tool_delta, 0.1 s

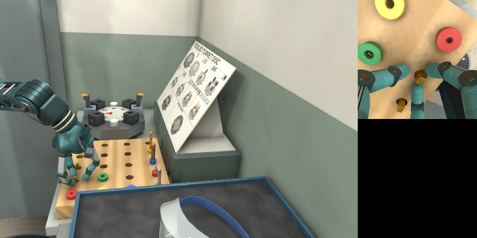R -248 479 629, 0 100 0, -98 0 -21, 26, tips 0 -21 153, 19 11 152, -18 10 152. Base. Camera 1387, 3 42 91, 100 -6 0

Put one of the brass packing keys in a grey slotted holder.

R500500500500500500492t500505500i496498500m504498500 B500500500
